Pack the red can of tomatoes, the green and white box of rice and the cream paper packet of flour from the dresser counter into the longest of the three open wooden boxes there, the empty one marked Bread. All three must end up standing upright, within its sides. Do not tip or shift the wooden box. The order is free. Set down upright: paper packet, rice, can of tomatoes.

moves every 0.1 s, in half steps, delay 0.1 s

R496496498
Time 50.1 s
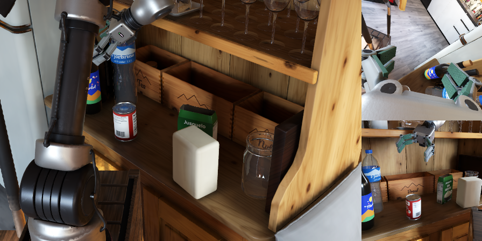C530 R441632586424561521507476597112

R499498498502498496500
R499502498505496492500
R499504498508494490500
R502504499509494488500
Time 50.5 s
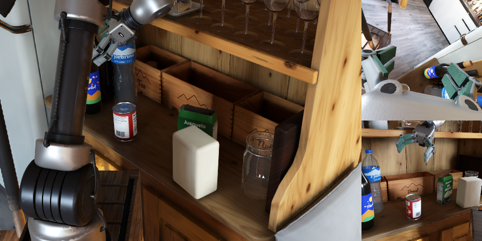C530 R441633586425563521504473596112

R502504499509494488500
R502504499509494488500
R502504499509494488500
R502502499509492488500
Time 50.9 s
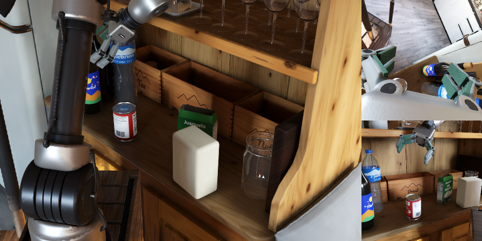C530 R442635586430568522496466594112

R500502500509492488500
R500502500508492486500
R499504498508492486500
R502504499507492489500
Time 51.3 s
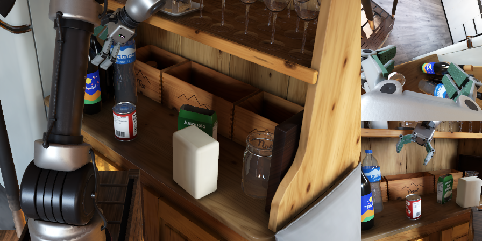C530 R442636586435573522488462592112

R502504499507492489500
R500502500507492489500
R500502500509492488500
R502502499507490489500
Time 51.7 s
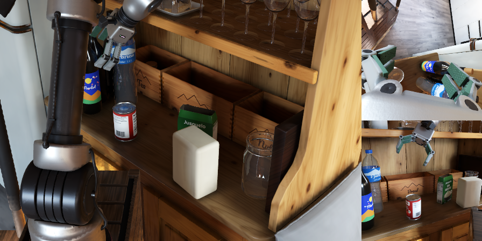C530 R443637587440577522479458588112

R501502497506490487500
R500504500506490487500
R500504500508488486500
R502506499510486485500
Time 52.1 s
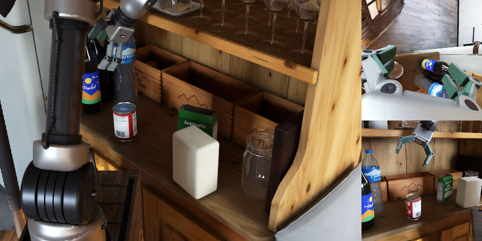C530 R444639587445581521468456584112

R502508499514482480500
R503508501513478476500
R504510502515470470500
R504514502519464465500
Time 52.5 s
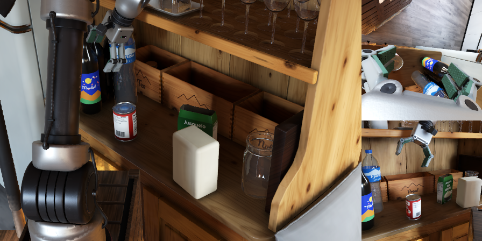C530 R445641588455586521449455573112

R504516502520458463500
R504516502519454461500
R504518502519452461500
R501518502517452462500
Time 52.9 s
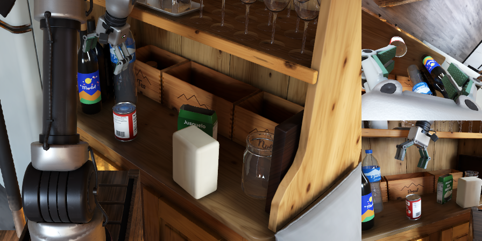C530 R447645589472593522418465545112

R499518503514452461500
R501518502514450461500
R500518500512448462500
R497518499511448463500
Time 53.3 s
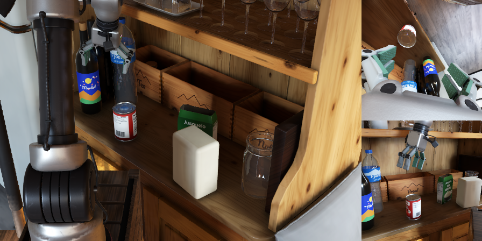C530 R448650590489596525401487508112

R497520499508448463500
R498520497506448464500
R498520497505448465500
R498520497503448466500
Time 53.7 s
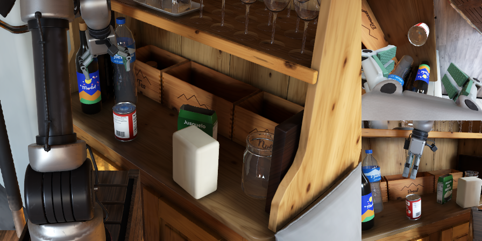C530 R448654590504596528406514469112

R498522497501448467500
R500522496500446465500
R500522496498446466500
R499522494498446466500
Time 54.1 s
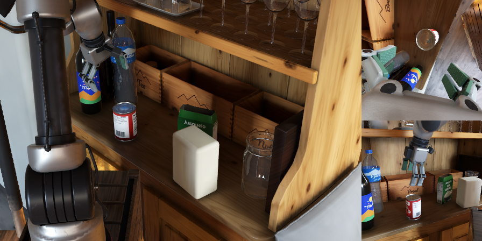C530 R448660590516593532432534435112

R500522493497448467500
R502522492494448466500
R502522492492448467500
R502522492492448467500
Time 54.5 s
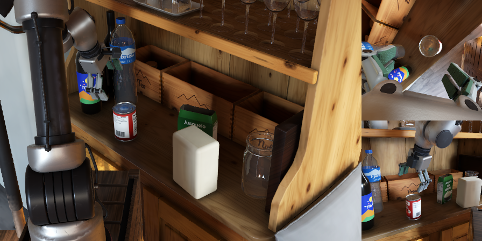C530 R448665589525589537473543414112

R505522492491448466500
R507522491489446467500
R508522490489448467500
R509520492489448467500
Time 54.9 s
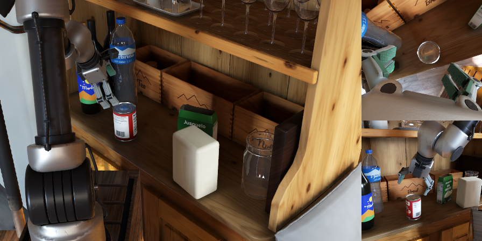C530 R450670587532585541520537409112

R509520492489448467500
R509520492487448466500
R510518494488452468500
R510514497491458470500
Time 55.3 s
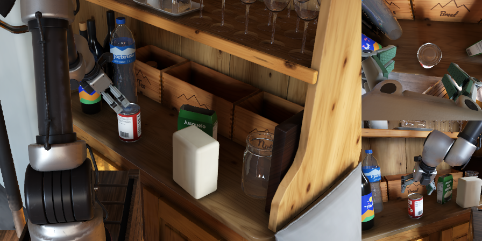C530 R452675586536581546560518422112

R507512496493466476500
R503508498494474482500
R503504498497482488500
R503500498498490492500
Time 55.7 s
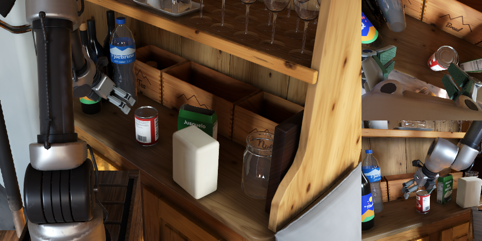C530 R454678586538577551579502439112

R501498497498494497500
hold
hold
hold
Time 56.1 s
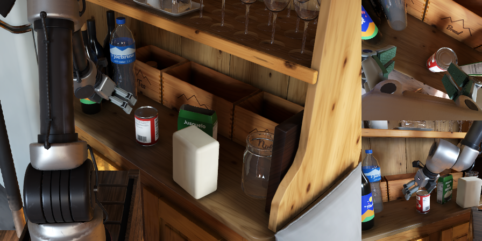C530 R454678586538577552581500441112

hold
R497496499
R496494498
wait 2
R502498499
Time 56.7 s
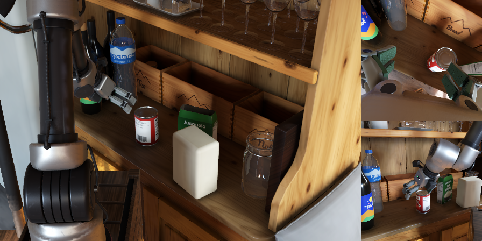C530 R454678586538577552581500441112

R517500497502504499500
R535504493502508499500
R563510488499512498500
R582516486499514498500
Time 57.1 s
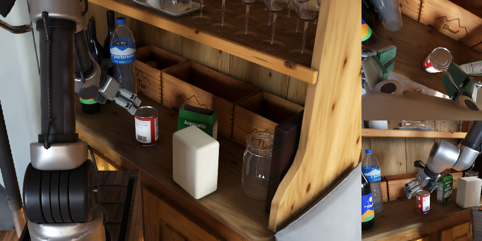C530 R460679585540576551579500438112

R584520492500514500500
R569524498502512499500
R544526507
R523524512500502500500
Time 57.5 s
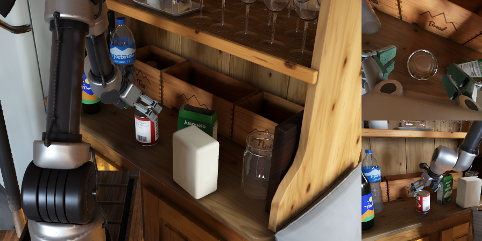C530 R476684584545576547573500431112

R511516510
R506508506500500500460
R501502502502500499460
R499498498502500499460
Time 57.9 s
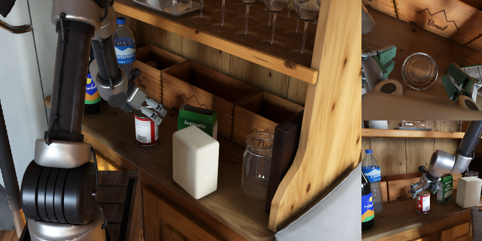C530 R479688586545577546572500431112

hold
hold
R497496499500500500462
hold
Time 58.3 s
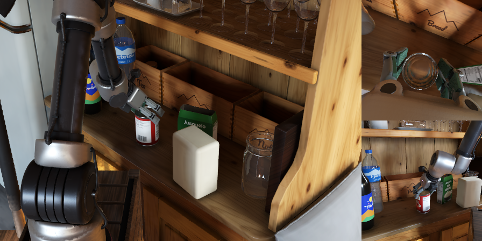C530 R479688586545576547572500431075

hold
hold
hold
hold
hold
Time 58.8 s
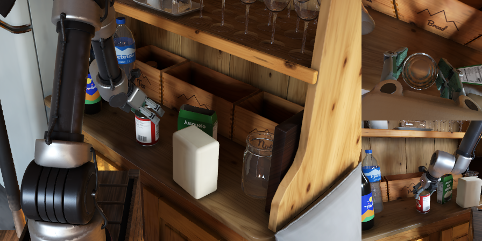C530 R479688586545576547572500431074

R497496499
R498480501
R502458503503502498500
R517432518510506489500
R533416532516508481500
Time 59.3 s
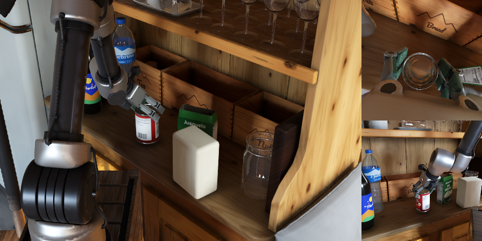C530 R479684587545576547572500431074

R547414544521512476500
R553420550526514473500
R549430547526512473500
R545440541522510475500
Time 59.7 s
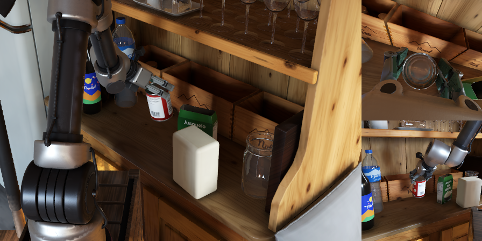C530 R489668596560560553566499425074

R535454531516508481500
R524468521512506486500
R514476512508504490500
R510484508505502492500
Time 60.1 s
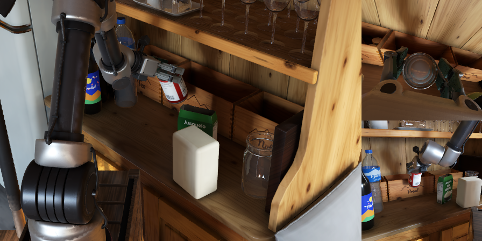C530 R497659603571544555561500421074

R502490503
hold
hold
hold
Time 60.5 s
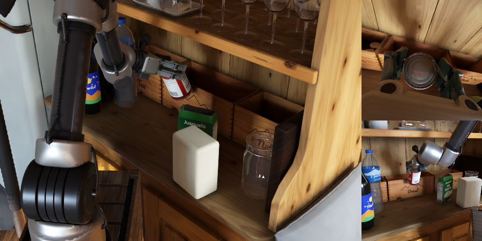C530 R498657604573541555561499420074

R511484510506502494500
R524472521511504487500
R535466531513506483500
R536466532515506482500
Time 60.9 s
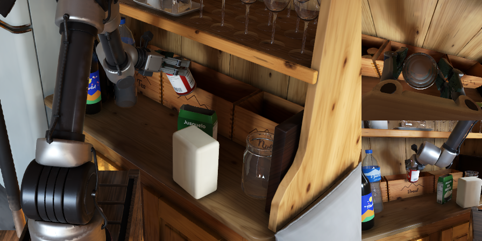C530 R502654608576534555559500419074

R533472532511506484500
R529482525507506489500
R528490523503508493500
R527498521502508499500
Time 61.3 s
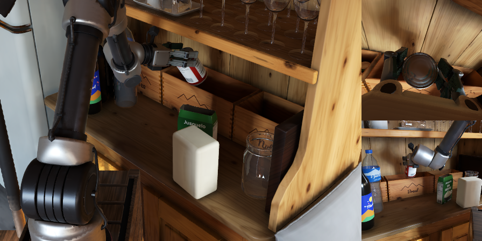C530 R510650615581523553555500416074

R525508522499506505500
R525518522494506510500
R522522522493506511500
R518524519494506513500
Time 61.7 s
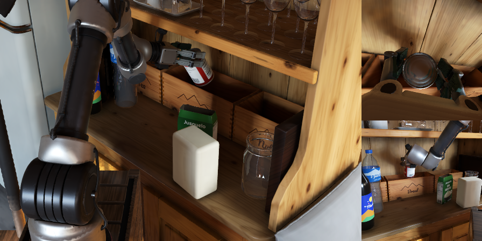C530 R517655621583530547550500413074

R517524518492504514500
R516526516492502514500
R516526516493502516500
R516530516493502516500
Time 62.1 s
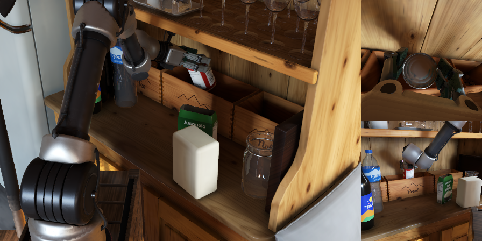C530 R520661624580541543547500412074

R518532519491502517500
R522538522488500519500
R522540524487496522500
R521540523486492523500
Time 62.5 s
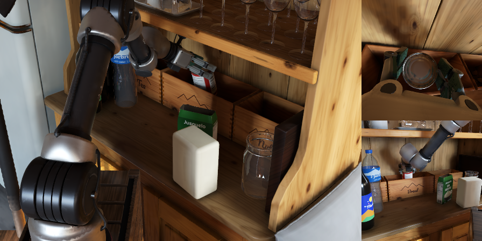C530 R526671630572558538547499412074

R517534518486490520500
R514528512487488517500
R508522509490488518500
R501518506494490517500
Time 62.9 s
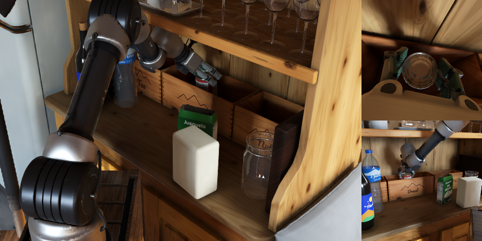C530 R530678633561570537554498416074

R499520503497494511500
R497522499500498504500
R496520498
R498514497
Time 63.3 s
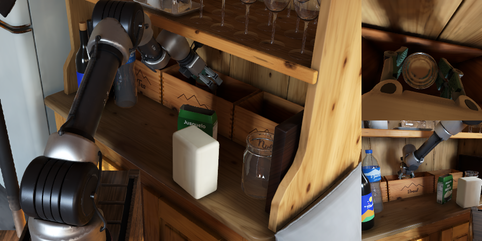C530 R530684634554575538557501418074

R498506497498500501500
hold
hold
R499498498
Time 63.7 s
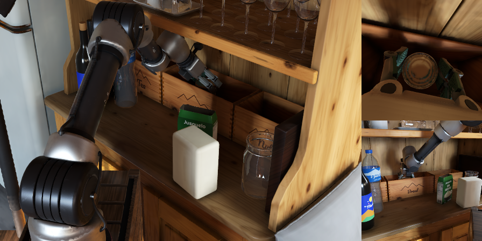C530 R530686634554576537557500418074

R498494497
hold
R499494498
hold
R496494498
hold
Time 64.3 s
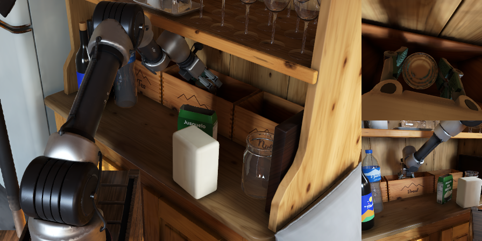C530 R530686634554576537557500418074

hold
hold
R498494497500500500511
R499496498
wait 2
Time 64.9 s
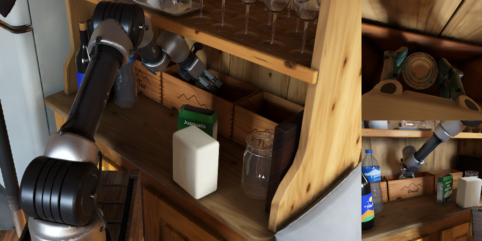C530 R530686634554576537557500418074

hold
hold
hold
R495492496498498497500
R492484495496496493500
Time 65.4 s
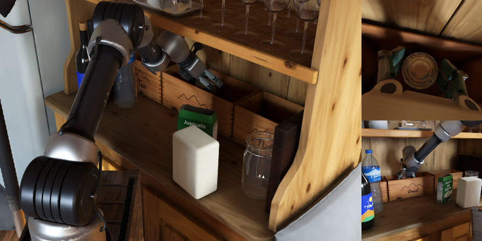C530 R530686634554576537557500418085

R487476494496496489500
R486474492495496487500
R483474491495496487500
R481472492497498488500
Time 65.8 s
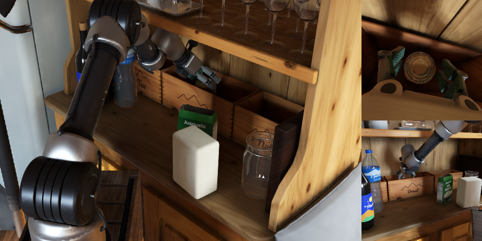C530 R528681633559572536559492420085

R475466489501502483500
R469456483504508476500
R464452475509518476500
R463458466519528482505
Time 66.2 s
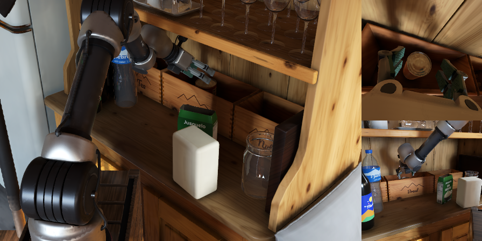C530 R522674630570563535555485418085

R469468463527534491500
R474480464531536500500
R477490469535538507500
R479494473538538510500
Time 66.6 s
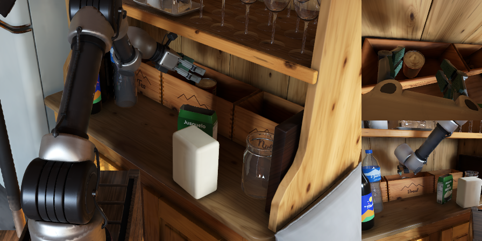C530 R516668623580553528532501405089

R480498475539536511500
R481498476539536511500
R483498475542538512500
R483500475545540513500
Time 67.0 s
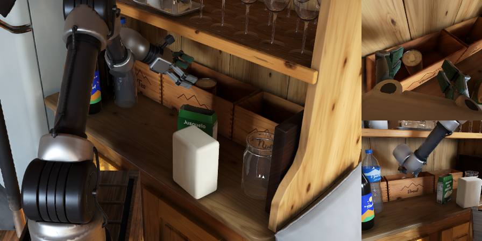C530 R512669617582552521501536407090

R485498474547540512500
R486496476547540512500
R488496477548540511500
R490496476547540509500
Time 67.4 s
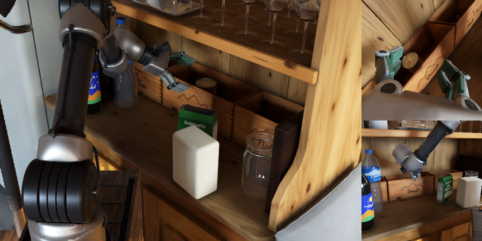C530 R509669613583553516475562426090

R490496476546540507500
R490496476548540506500
R490494476549540504500
R492492472549542504500
